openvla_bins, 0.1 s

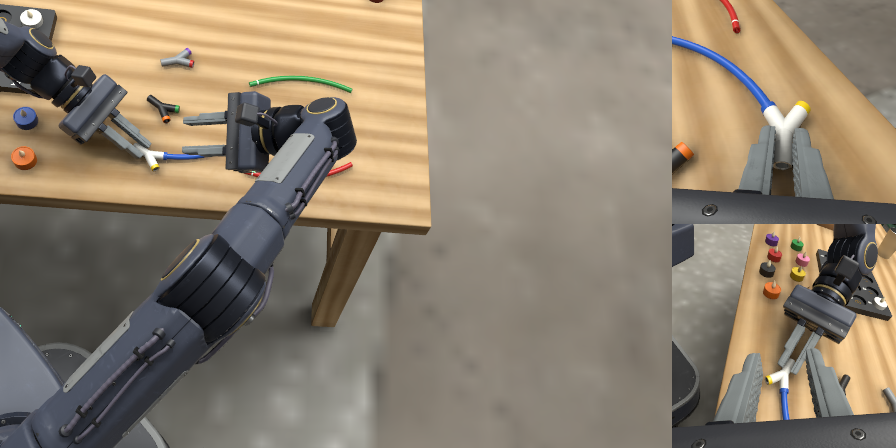R -216 -133 1025, -92 -1 39, 3 -100 4, 33. L -339 -132 1171, 68 61 42, -50 79 -34, 13. Camera 1918, 14 -41 -90

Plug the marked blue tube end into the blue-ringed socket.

128 128 128 128 128 128 77 128 128 128 128 128 128 70
